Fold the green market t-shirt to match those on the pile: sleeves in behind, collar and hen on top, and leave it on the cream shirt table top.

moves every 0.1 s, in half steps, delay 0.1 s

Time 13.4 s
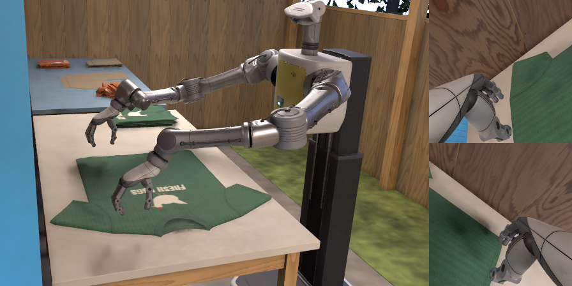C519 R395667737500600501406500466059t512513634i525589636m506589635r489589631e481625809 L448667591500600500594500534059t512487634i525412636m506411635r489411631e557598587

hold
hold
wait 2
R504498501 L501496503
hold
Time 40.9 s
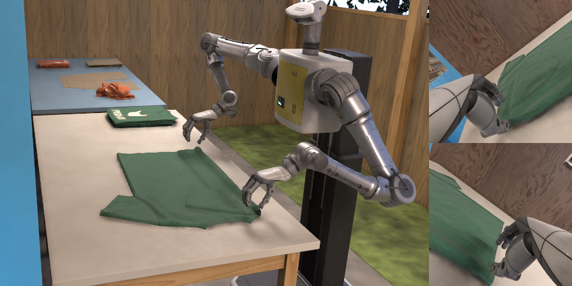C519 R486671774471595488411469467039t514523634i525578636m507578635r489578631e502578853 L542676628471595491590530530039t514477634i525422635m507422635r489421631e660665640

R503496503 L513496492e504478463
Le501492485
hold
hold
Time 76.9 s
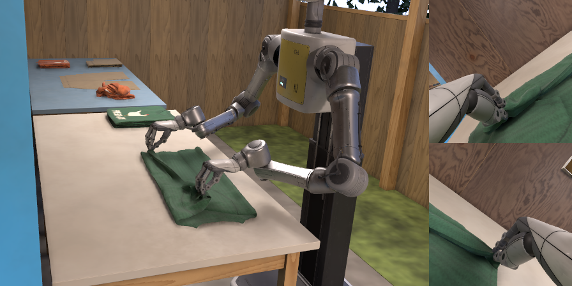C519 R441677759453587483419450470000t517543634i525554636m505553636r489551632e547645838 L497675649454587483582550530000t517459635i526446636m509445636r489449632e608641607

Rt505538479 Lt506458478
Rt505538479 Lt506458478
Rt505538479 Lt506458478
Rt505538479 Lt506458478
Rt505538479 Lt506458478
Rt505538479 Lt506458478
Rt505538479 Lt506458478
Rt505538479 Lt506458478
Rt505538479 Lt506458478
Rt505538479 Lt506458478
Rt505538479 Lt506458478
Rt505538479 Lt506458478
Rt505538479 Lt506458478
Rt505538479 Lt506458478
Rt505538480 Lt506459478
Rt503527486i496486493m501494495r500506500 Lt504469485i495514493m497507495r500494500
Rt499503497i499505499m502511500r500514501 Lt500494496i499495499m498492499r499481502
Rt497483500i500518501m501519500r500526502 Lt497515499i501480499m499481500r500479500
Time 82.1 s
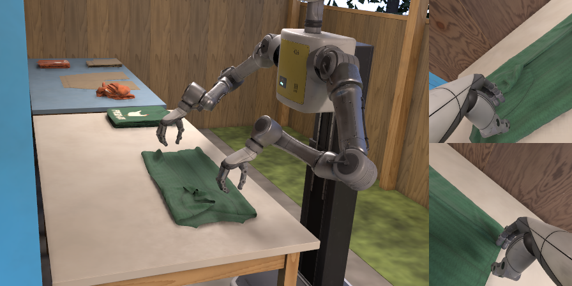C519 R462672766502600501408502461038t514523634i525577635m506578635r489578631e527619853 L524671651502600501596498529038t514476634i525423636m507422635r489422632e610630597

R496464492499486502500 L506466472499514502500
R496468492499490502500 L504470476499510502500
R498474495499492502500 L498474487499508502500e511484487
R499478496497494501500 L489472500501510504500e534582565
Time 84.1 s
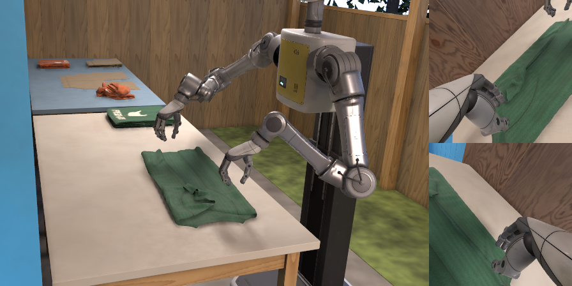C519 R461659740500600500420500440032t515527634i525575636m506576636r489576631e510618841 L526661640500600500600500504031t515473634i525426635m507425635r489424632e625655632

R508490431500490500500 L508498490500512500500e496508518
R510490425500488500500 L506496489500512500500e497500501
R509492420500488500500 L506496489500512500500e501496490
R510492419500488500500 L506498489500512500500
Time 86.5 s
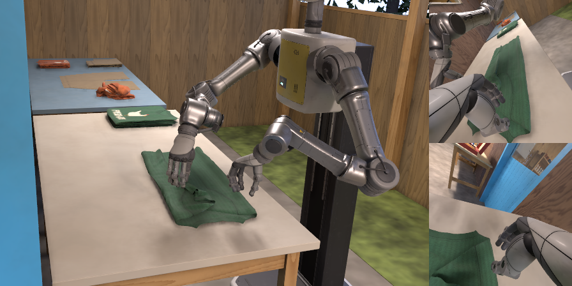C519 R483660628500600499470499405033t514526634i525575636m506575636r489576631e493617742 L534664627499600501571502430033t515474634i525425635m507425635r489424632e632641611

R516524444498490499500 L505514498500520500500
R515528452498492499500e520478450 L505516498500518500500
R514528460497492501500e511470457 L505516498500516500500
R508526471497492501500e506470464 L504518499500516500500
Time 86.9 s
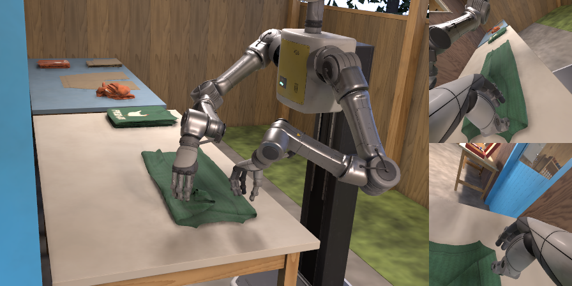C519 R486666616500600499477499403033t514526634i525575636m506575636r489576631e498613730 L535668626499600502560502420033t515474634i525425635m507425635r489424632e632639609

R505526479497494501500e507474468 L504518501500516500500
R505524485498496499500e509478475 L503518503500510500500
R506522489e510482478 L503518503500506500500
R505524493500498500500e511486481 L503520503
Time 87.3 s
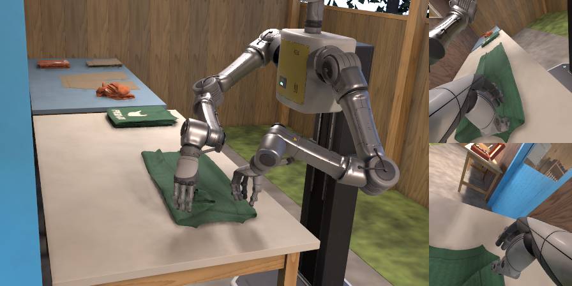C519 R488672610500600499481499402033t514526634i525575636m506575636r489576631e500608724 L535672626499600502553502415033t515474634i525425635m507425635r489424632e631638608

R504524495e515492482 L501520503500502500500
R503524497e516496484 L501522503499502502500
R502522501497498501500e512500485 L501522503499502502500
R503514503 L503514503500502500500
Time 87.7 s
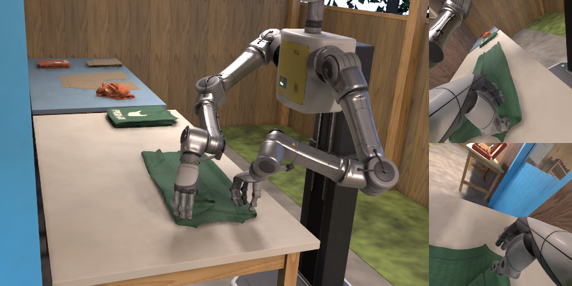C519 R488677609500600499482499402033t514526634i525575636m506575636r489576631e502606720 L535677626498600502551503414033t515474634i525425635m507425635r489424632e631639609

L501502503
hold
R501496503
hold
hold
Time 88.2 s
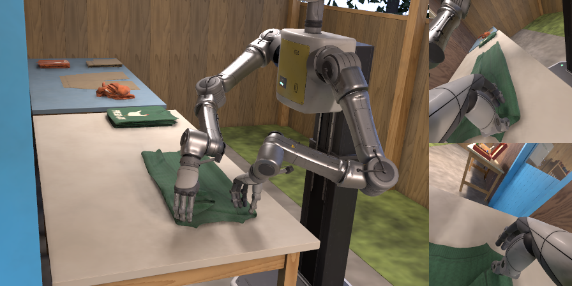C519 R488679609500600498483498402033t514526634i525575636m506575636r489576631e502606720 L535678626499600502550503414033t515474634i525425635m507425635r489424632e631640610

hold
L501496504
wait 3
R501498509 L498500506
R499498515e489492502 L497504509
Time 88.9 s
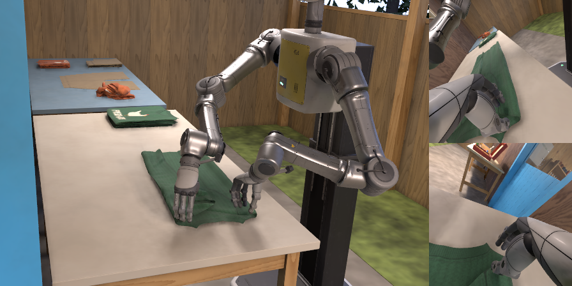C519 R488679609499600498483498402033t514526634i525575636m506575636r489576631e502606720 L535678626499600502550503414033t515474634i525425635m507425635r489424632e631640610

R498502518e486490504 L495506513
R496504518e490490505 L497508514498500499500
R499508515e495494502 L498510512
R500508513e496494499 L499510510
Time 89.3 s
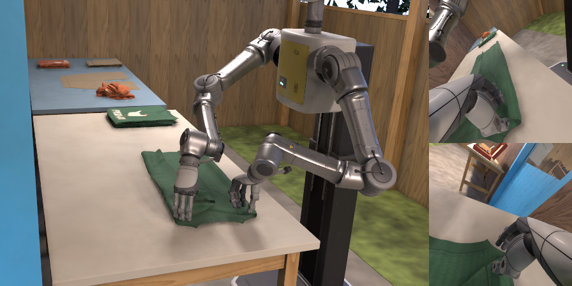C519 R487680611499600498483498402033t514526634i525575636m506575636r489576631e499605722 L534680628499600502550502414033t515474634i525425635m507425635r489424632e630641611

R500508511e497494497 L499510508
R499506508e500494494 L500508506
hold
L501500503
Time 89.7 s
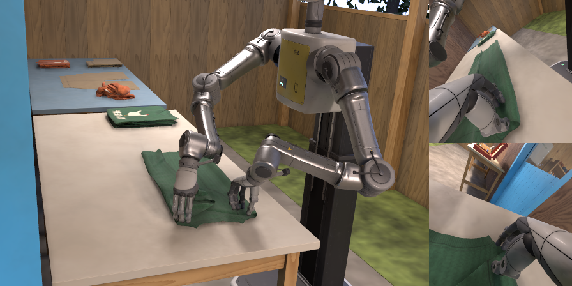C519 R487682613499600498483498402033t514526634i525575636m506575636r489576631e498604723 L534682629499600502550502414033t515474634i525425635m507425635r489424632e630642612

R503498503
hold
hold
R501500503
R501502503 L501500503
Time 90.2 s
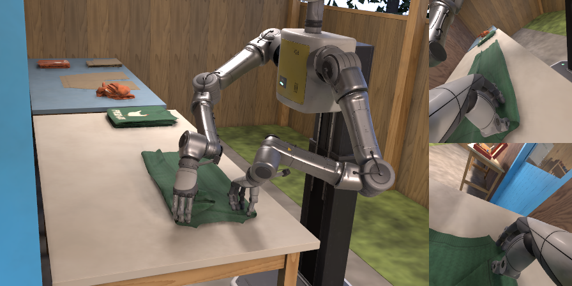C519 R487682613499600498483498402033t514526634i525575636m506575636r489576631e498604723 L534682629499600502550502414033t515474634i525425635m507425635r489424632e630642612

R503502503 L501502503
R503502503
hold
R501502503 L500500500
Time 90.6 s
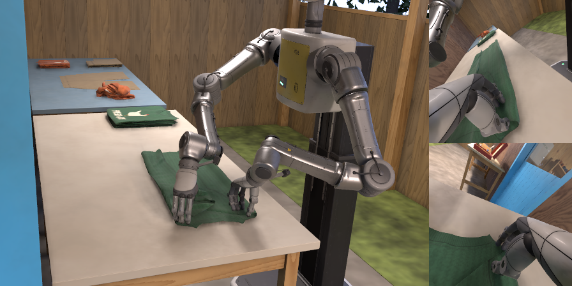C519 R487683613499600498483498401033t514526634i525575636m506575636r489576631e499604722 L534683629499600501550502414033t515474634i525425635m507425635r489424632e630642612

L500502500
L501502503
R501502503500502500500 Li500499500
R501504503 Lm500499500
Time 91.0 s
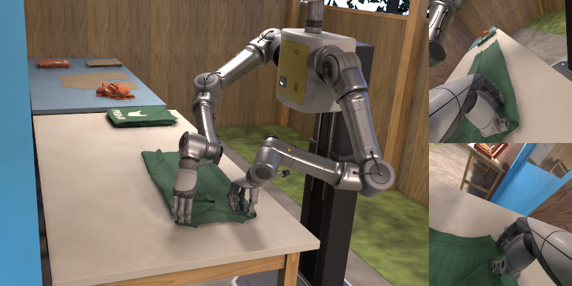C519 R487683613499600498483498401033t514526634i525575636m506575636r489576631e499604722 L534683629499600502550502414033t515474634i525425635m507425635r489424632e630642612

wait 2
Lm500499501
L501502503
hold
R503502503498500499500
hold
R501504503 L502504501i500498501m500498501
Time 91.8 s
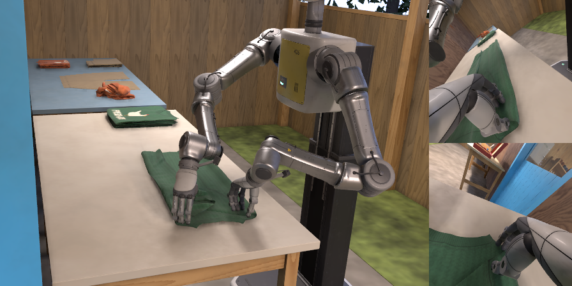C519 R487683613500600499482499402033t514526634i525575636m506575636r489576631e499604722 L534683629499600502550502414033t515474634i525425635m507425635r489424632e630642612

hold
L502502501
hold
hold
Rt501504500i500495500m500495500r500497500 Lt500498500i500504500m500503500r500505500
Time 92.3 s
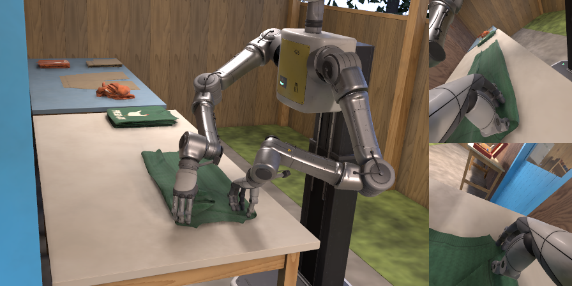C519 R487683613500600499482499402033t514526634i525575636m506575636r489576631e499604722 L534683629499600502550502414033t515474634i525425636m506425635r489424632e630642612

Rt501505500i500493500m500494500r500496500 Lt501496501i500506500m500505500r500506500
Rt501505500i500493499m500494499r500496500 Li500506500m500505500r500506500
R501504503t501506500i500493500m500494500r500496500 Lt501496500i500507499m500505500r500506500
Ri500494500m500494500r500496500 Lt501495500i500507500m500505500r500506500
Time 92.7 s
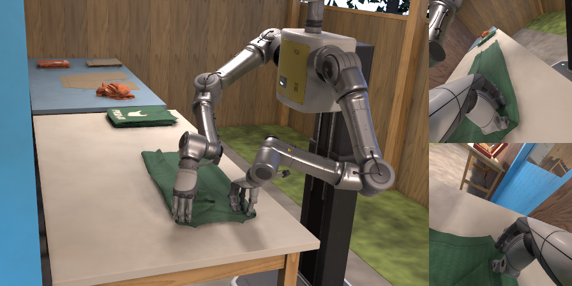C519 R487683613500600499482499402024t515528634i525568635m506569635r489572631e499604722 L534683629499600502550502414025t515471635i525429636m506429635r489431632e630642612

Rt501506500i500495500m500495500r500496500 L502504501t501495500i500506500m500505500r500506499
Rt501507500i500493500m500494500r500496500 Lt501495500i500507500m500505500r500506499
R501502503t501507500i500494500m500494500r500496500 Lt501494500i500508499m500505500r500506500
Rt500502499i500493499m500494499r500496500 Lt501494500i500509499m500505500
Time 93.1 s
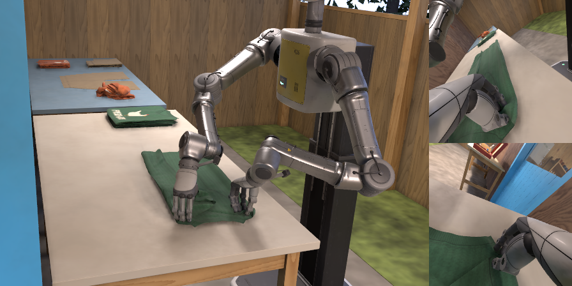C519 R487683613500600499482499402013t515532635i525560636m506562636r489566631e499604722 L534683630499600502550502414015t516466635i525435637m506435636r489439631e630642612

R499504502i500493499m500493499r500496500 Lt501494500i499502499m500505500r500505500
Ri500494499m500494499r500496500 Lt501494500m500505500r500506500
Rm500495500r500496500 L503504499t501493499m500506499r500505500
R501504503t501508499i499496499m500498499r500495500 Lt501493499m500504499r500504500
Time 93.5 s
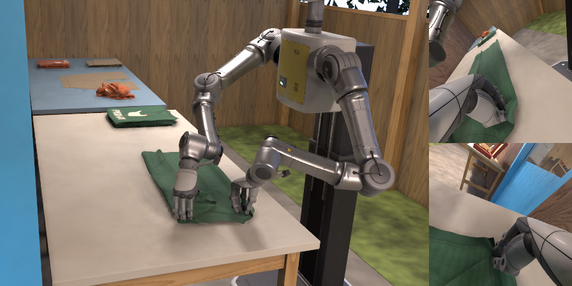C519 R487683613500600498482498402005t516532634i525553635m506555635r489561631e499604722 L534683630499600502550502414005t517460635i525438636m507440636r489445632e630642612

Rt502523493i497489495m499494497r500492500 Lt501493499m500501499
Rt504536485i495482491m499490494r500492500
Rt505537482i494481490m499489494 Lt502484494i499509497m500506498r500498500
R499502502t504535483 Lt504470486i498517493m499511496
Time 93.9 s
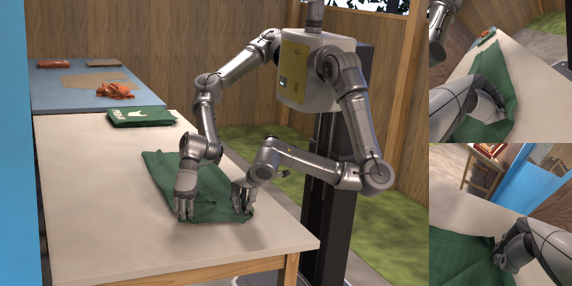C519 R487683613500600498482498402000t517539633i525550634m506551634r489554631e499604722 L534683629499600502550502414003t517458635i525437636m507440635r489448632e630642612

Rt503529485 Lt505461479i496523490m499514494
R499502502t503529485i494480489m501490495 Lt505462479
Rt503529485 Lt505462479i493520491
R501504504t503529485 Lt505461478i490516492r500501500
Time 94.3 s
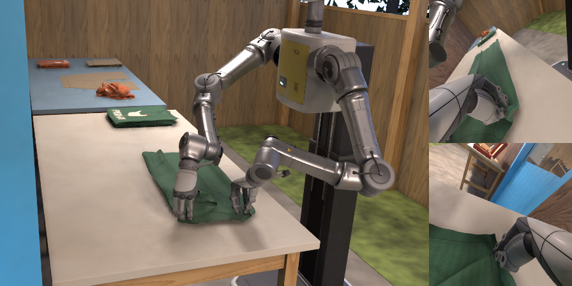C519 R487683613500600498482498402000t518545631i525551635m503550634r489550631e499604722 L534683629499600502550502414000t517456635i531443634m507441636r489446632e630642612

Rt503529485 Lt505461479
R501502503t503529485 Lt505462479i492518492
Rt503528485 L502504501t505463480i497522490m499512494
R501504503t503528485 Lt505463480
